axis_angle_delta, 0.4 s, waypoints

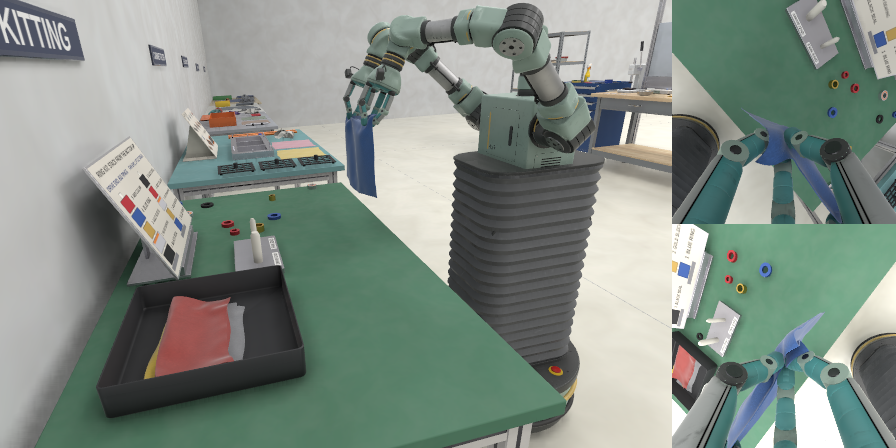R 589 -69 329, 42 0 -91, -91 1 -42, 1, tips 0 -8 148, 7 6 148, -7 6 148. L 589 94 330, 43 0 -90, 90 -1 43, 0, tips 0 8 148, 6 -6 148, -5 -4 149. Base. Camera 928 1192 481, -19 -91 -37, -97 23 -5

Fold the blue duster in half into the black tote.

right position: 0.0 0.0 0.0; gripper: 1.7; thumb: 0.0 2.0 -1.2; index: -2.3 -1.4 -1.7; middle: 2.4 -1.6 -1.9
left position: 0.0 0.0 0.0; rotation: -0.54 0.84 0.01 0.6; gripper: 2.1; thumb: 0.0 -2.1 -1.2; index: -2.2 1.6 -1.7; middle: 2.5 1.6 -1.9
base: 0.0 0.0 0.0
